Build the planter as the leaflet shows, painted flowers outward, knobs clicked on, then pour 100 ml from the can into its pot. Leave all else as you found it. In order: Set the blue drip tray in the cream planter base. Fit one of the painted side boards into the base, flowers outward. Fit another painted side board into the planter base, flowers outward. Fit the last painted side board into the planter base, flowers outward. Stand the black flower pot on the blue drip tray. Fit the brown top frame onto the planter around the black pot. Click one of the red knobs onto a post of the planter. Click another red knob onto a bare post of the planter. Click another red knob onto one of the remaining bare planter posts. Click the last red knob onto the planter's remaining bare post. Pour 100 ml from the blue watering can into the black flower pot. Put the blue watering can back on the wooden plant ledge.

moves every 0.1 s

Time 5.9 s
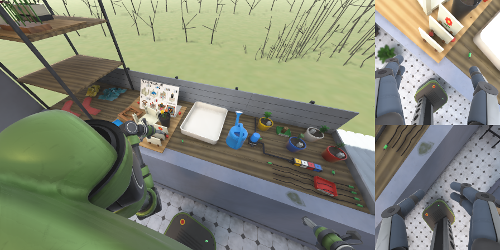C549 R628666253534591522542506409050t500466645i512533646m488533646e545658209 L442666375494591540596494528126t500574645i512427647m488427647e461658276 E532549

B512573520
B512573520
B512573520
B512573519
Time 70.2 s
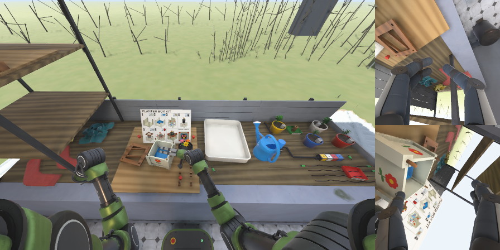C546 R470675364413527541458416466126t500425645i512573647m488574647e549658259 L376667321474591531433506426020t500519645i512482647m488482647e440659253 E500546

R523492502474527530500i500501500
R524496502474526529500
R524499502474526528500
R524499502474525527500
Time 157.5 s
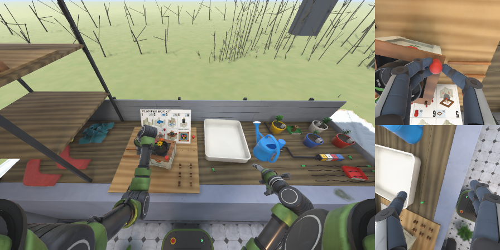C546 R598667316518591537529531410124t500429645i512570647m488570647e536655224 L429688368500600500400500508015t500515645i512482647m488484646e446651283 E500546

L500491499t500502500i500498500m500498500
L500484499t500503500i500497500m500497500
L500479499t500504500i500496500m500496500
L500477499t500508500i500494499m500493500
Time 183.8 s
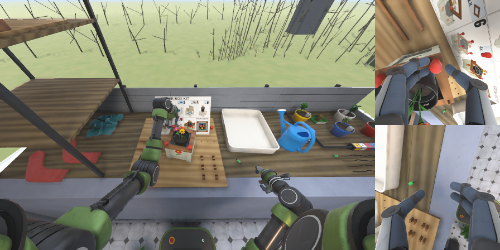C546 R598667316518591537529531410049t500466645i512533646m488533646e536655224 L476655403500600500555500583030t500524646i512477646m488477646e455632309 E500546

L499500499
hold
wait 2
Lt500495500i500504500m500504500
Lm500505500
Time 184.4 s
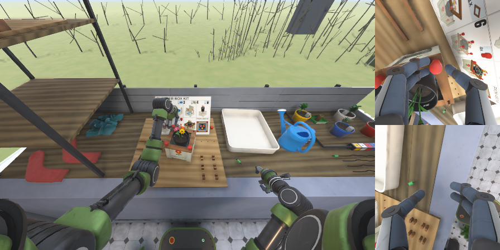C546 R598667316518591537529531410049t500466645i512533646m488533646e536655224 L476655403500600500555500583029t500523646i512477646m488477646e455632309 E500546

Lt500494500i500504500
Lt500494500i500504500m500505500
Lt500495500i500504500m500505500
Lt500495500i500504500m500500499
Lt500498499i500501500m500501499
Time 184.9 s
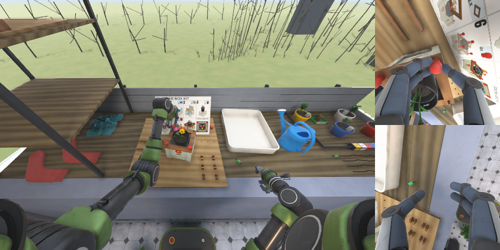C546 R598667316518591537529531410049t500466645i512533646m488533646e536655224 L476655403500600500555500583018t500516646i512482647m488481646e455632309 E500546

L500500499t500489495i500507497m500508497
Lt500481490i500514494m500516494
hold
Lt500483492m500515495
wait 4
L500498498
L500497498
hold
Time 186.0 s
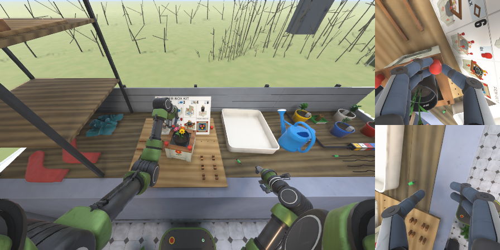C546 R598667316518591537529531409049t500466645i512533646m488533646e536655224 L476655402500600500555500583014t500514645i512483646m488483646e455632308 E500546

Lt500481491i500515494m500517494
Lt500478489i500517493m500518493
Lt500476488i500519492m500520492
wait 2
L500498499t500488495i500510497m500510497
Lt500500499i500500501m500500501
L500495499t500502500i500498500m500498500
L500491499t500503500i500497500m500497500
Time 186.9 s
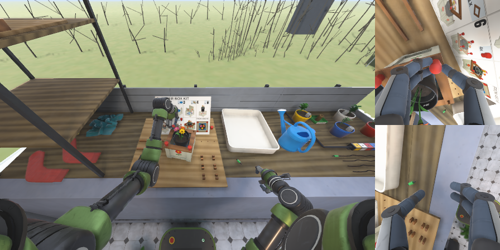C546 R598667316518591537529531410049t500466645i512533646m488533646e536655224 L476655403500600500555500583017t500516645i512482647m488482647e455632309 E500546

L500484499t500503500i500497499m500497499
L499479499t500508500i500494499m500494499
L499477499i500495500m500496500
L499479498i500497500
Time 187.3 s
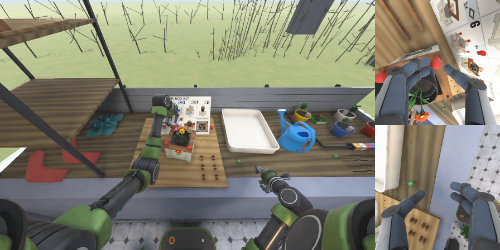C546 R598667316518591537529531410049t500466645i512533646m488533646e536655224 L476650403500600500555500583026t500521645i512478646m488478646e455631310 E500546

L499485498t500503501i500499501
hold
Lm500499500
hold
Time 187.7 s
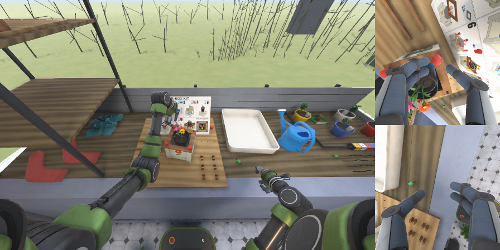C546 R598667316518591537529531410049t500466645i512533646m488533646e536655224 L476646402500600500555500583033t500526646i512476647m488476646e455630311 E500546

hold
R510492500500502500500 L492501490501499501500t500504500i500496500m500496500
R521484503500505500500 L483504479502498501500t500509500i500491500m500492500
R537472506500510500500 L470508463504496502500t500508500m500492500
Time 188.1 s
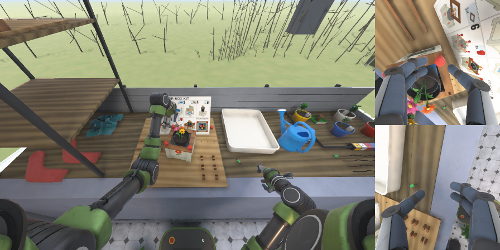C546 R601665317519591536527531409049t500466645i512533646m488533646e537656226 L474647399499600501554499584043t500531646i512471647m488471647e455631310 E500546

R549464508500513500500 L460511450506495503500
R556458509500515500500 L452514441507494504500
R557458509500515500500 L448515436508494504500
R549464507500513500500 L446515434508493503500
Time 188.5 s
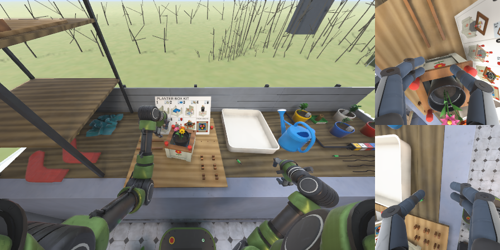C546 R618653320524591533513531406049t500466645i512533646m488533647e551659240 L459651383496599509549494587050t500534646i512467647m488467646e449644294 E500546

R537472505500510500500 L445515433508493503500
R522482503 L445515433508493503500
L445516432508493503500
R503495500500501499500 L445516432508493503500
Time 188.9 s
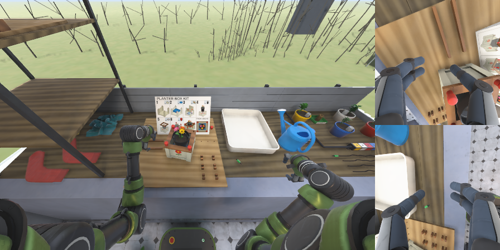C546 R625648321525591531506531405049t500466645i512533646m488533646e561659247 L444655365492598517544488589050t500534646i512467647m488467646e444655271 E500546

L445516433508494503500
R500499499 L445516433508494503500
L446516434508494503500
L446516434508493503500
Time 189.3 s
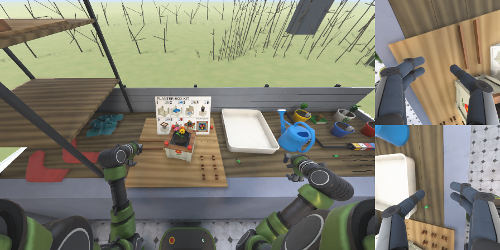C546 R626647322526591531506531405049t500466645i512533646m488533647e561659248 L425661343488596526538480590050t500534646i512467647m488467646e445659247 E500546

L447515434509493503500
L449515436509493503500
L452513441508494502500
L461511451506495502500
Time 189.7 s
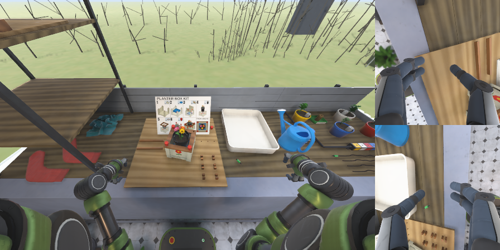C546 R625647322526591531506531405049t500466645i512533646m488533646e561659248 L409665324484593534532472591050t500534646i512467647m488467646e456657228 E500546

L470508463505496501500
L482506477
hold
hold
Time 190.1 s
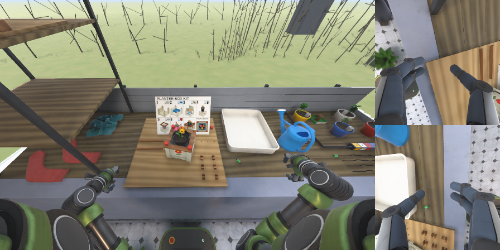C546 R625647322526591531506531405049t500466645i512533646m488533646e561659248 L403667317483591537530469590050t500534646i512467647m488467646e465655225 E500546

hold
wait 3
B499500503
B497499511
L499499499 B494496524
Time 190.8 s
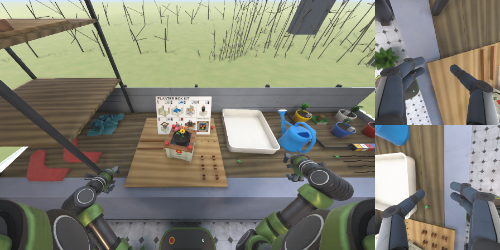C546 R625647322526591531506531405049t500466645i512533646m488533646e561659248 L403667316482591537530469590050t500534646i512467647m488467646e465655225 E500546

B491493537
B488491549
B485490559
B483489568
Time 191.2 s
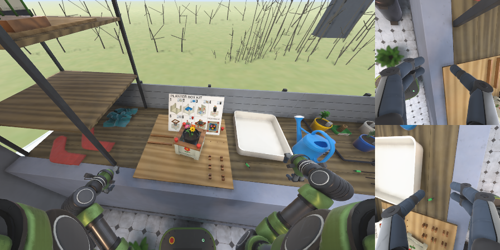C546 R625647322526591531506531405049t500466645i512533646m488533646e561659248 L403667316482591537530469590050t500534646i512467647m488467646e465655225 E500546

B482487574
B482486579
B481485581
B481486582
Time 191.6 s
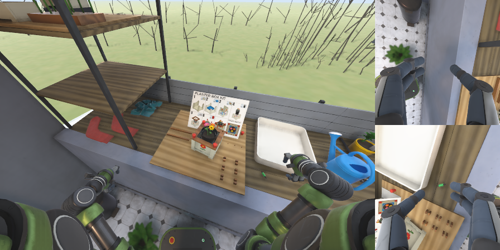C546 R626647322526591531506531405049t500466645i512533646m488533646e562659248 L403667317483591537530469590050t500534646i512467647m488467646e465655225 E500546

B481486579
B482487575
B483488569
B485490561
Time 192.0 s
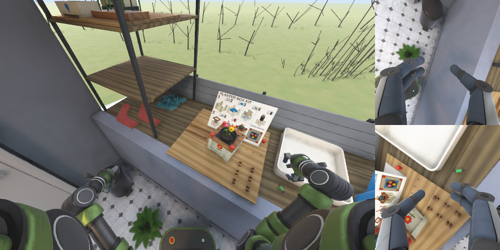C546 R625647322526591531506531405049t500466645i512533646m488533647e561659249 L403667317483591537530469590050t500534646i512467647m488467646e465655226 E500546

B488491550
B491493539
B494496527
B496498514
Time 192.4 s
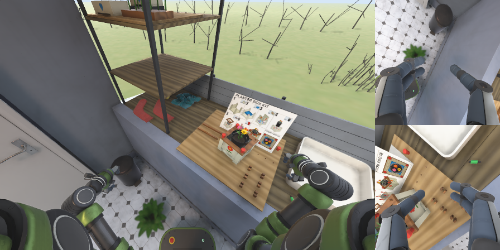C546 R625647322526591531506531405049t500466645i512533646m488533647e561659249 L403667317482591537530469590050t500534646i512467647m488467646e465655226 E500546

hold
hold
hold
hold
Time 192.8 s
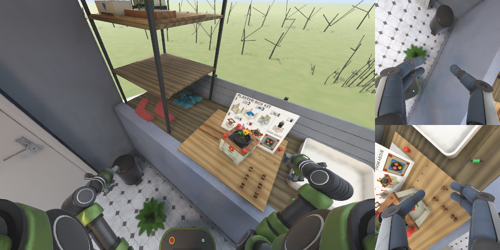C546 R626647322526591531506531405049t500466645i512533646m488533647e561659248 L403667317482591537530469590050t500534646i512467647m488467646e465655225 E500546

hold
R507504508500502503500
R516509519500505507500t500506499i500495499m500495499
R529517536499509513500t500503500i500497500m500497500
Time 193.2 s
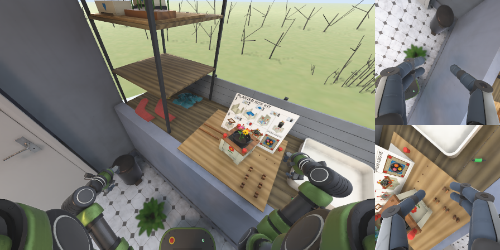C546 R628649325524592530503531405045t500469645i512531646m488531646e563659250 L403667317482591537530469590050t500534646i512467647m488467646e465655225 E500546

R539523549499513517500t500507499i500494499m500494499
R546527558498515520500t500515496i500488498m500488498
R550529562497517521500t500503500i500498500m500498500
R551530564496517521500t500496501i500503501m500502501
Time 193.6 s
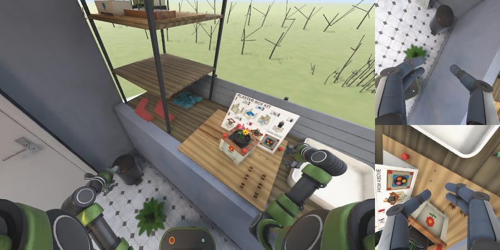C546 R641658342508597525482526405029t500478643i512524645m488524645e577655262 L403667317482591537530469590050t500534646i512467647m488467646e465655225 E500546

R551530564495517521500t500491503
R551530565495518520500i500504501
R551530564494518520500
R548530561494517518500
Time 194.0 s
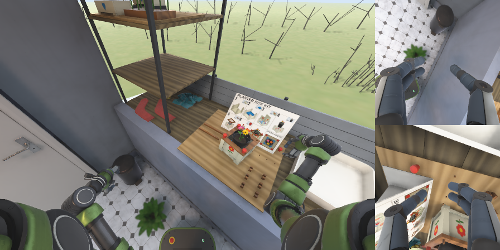C546 R657668362489598519460513409041t500470646i512529647m488529647e593644278 L403667316482591537530469590050t500534646i512467647m488467646e465655225 E500546

R544529555493515517500
R534527543495512513500
R524524530496509509500
R513518516
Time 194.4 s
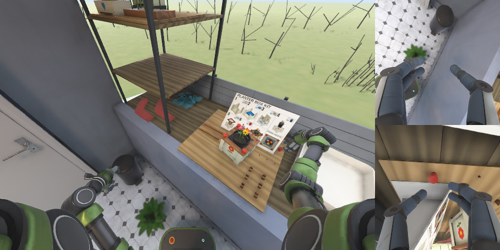C546 R667676376477596515448500415041t500470646i512529647m488529647e607627292 L403667316482591537530469590050t500534646i512467647m488467646e464655225 E500546

R505510507
hold
hold
hold
hold
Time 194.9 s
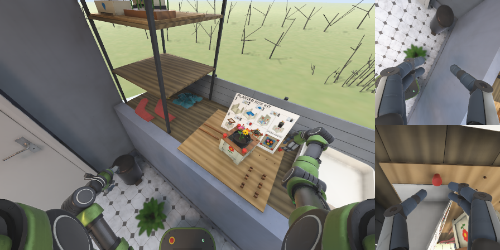C546 R668678377477596515446500416041t500470646i512529647m488529647e609624294 L403667316482591537530469590050t500534646i512467647m488467646e465655225 E500546

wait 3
R498498499
hold
hold
R499498499
hold
hold
R499508499
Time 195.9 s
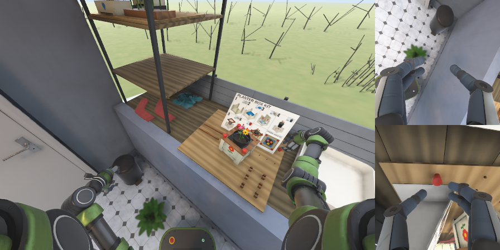C546 R668678377477596515446500416041t500470646i512529647m488529647e609624294 L403667316482591537530469590050t500534646i512467647m488467646e465655225 E500546

R499518499
R499527499
R499527499
R499520499
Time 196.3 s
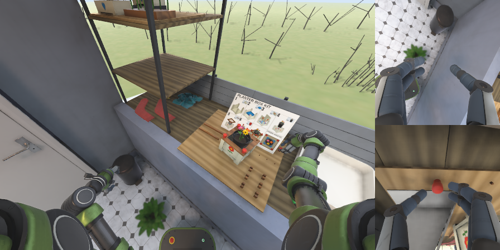C546 R668686377477596515446500416041t500470646i512529647m488529647e609623295 L403667316482591537530469590050t500534646i512467647m488467646e465655225 E500546

hold
hold
hold
hold
Rt500505500i500496500m500496500
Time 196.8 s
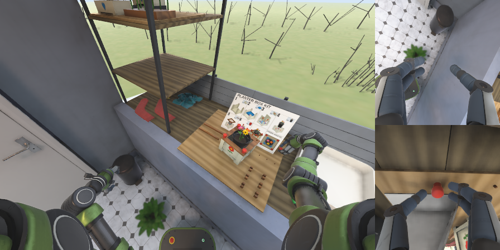C546 R668688377477596515446500416041t500470646i512529647m488529647e610623295 L403667316482591537530469590050t500534646i512467647m488467646e465655225 E500546

Ri500495500m500495500
Rt500506500i500495500
Rt500506500i500495500m500495500
Rt500506500i500495500m500495500
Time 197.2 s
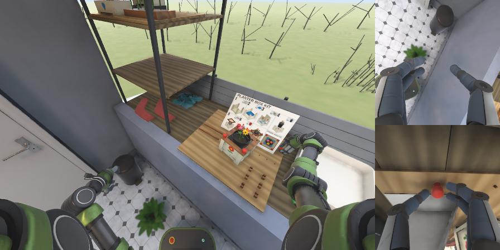C546 R668688377477596515446500416030t500476646i512524647m488524646e610623295 L403667316482591537530469590050t500534646i512467647m488467646e465655225 E500546

Rt500506500i500495500m500495500
Rt500506500i500495500m500495500
Rt500506500i500495500m500495500
Rt500506500i500495500m500495500
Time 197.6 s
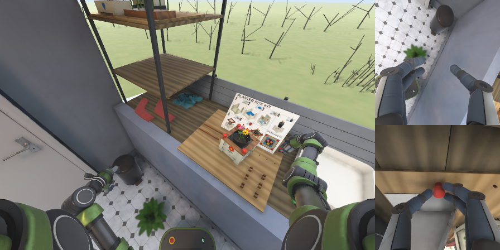C546 R668688377477596515446500416019t500483646i512518647m488519647e610623295 L403667316482591537530469590050t500534646i512467647m488467646e465655225 E500546

Rt500501500i500495500m500500499
Rt500506497i500496498m500495498
Rt500516492i500489495m500488495
Rt500524488i500484493m500481493
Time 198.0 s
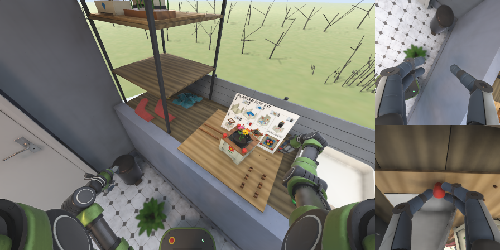C546 R668688377477596515446500416015t500485645i512516646m488518646e610623295 L403667316482591537530469590050t500534646i512467647m488467646e465655225 E500546

Rt500518492i500487495m500484495
hold
Ri500486495
Rm500484494
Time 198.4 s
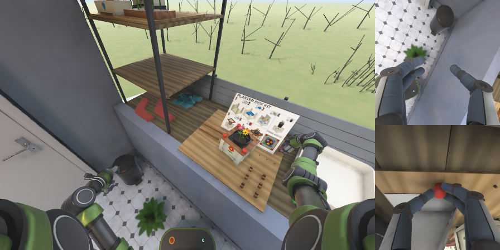C546 R668688377477596515446500416014t500486645i512516646m488518647e609623295 L403667316482591537530469590050t500534646i512467647m488467646e465655225 E500546

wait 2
R501486499500500499500
R504472500501499496500
R512452502502497489500
R518441500503495483500
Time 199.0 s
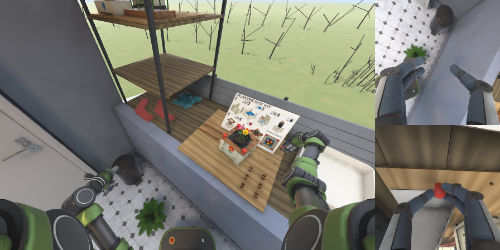C546 R669684377479597515447501415014t500486645i512516646m488518647e609624294 L403667316482591537530469590050t500534646i512467647m488467646e465655225 E500546

R513442484500493484500
R502454462496492490500
R482474444492492500500t500519492i500484494m500482493
R465490435489492509500t500521490i500482493m500480492
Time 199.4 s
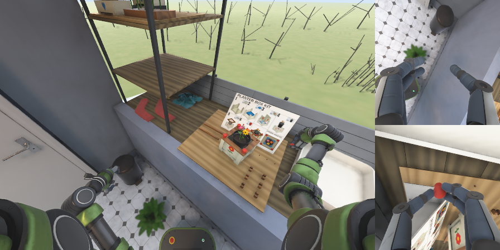C546 R672667370492599513455508411014t500486645i512516646m488518647e606630290 L403667316482591537530469590050t500534646i512467647m488467646e465655225 E500546

R449500436488491516500t500523488i500481491m500478490
R439502442487489519500i500481492
R429498456488484520500
R423490472490480518500
